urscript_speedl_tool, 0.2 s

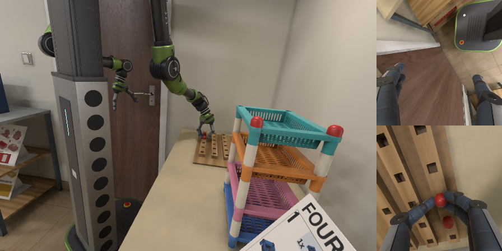R 137 391 1018, 0 100 0, -95 0 31, 15, tips 0 -16 144, 12 16 146, -12 16 146. L -384 245 1105, 21 96 20, -68 29 -67, 126, tips 0 75 145, 12 -74 147, -12 -74 147. Base. Camera 437, 2 31 95, 100 -8 0

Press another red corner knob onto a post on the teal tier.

speedl(in_tool([0.002, 0.003, -0.062, 0.00, 0.00, 0.00]), a=5) # right
rq_move(255) # right
set_thumb([0.000, 0.025, -0.014]) # right
set_index([0.000, -0.017, -0.005]) # right
set_middle([0.000, -0.017, -0.010]) # right
speedl(in_tool([0.000, 0.000, 0.000, 0.00, 0.00, 0.00]), a=5) # left
rq_move(0) # left
set_thumb([0.000, 0.000, 0.000]) # left
set_index([0.000, 0.000, 0.000]) # left
set_middle([0.000, 0.000, 0.000]) # left
set_base([0.000, 0.000, 0.00])
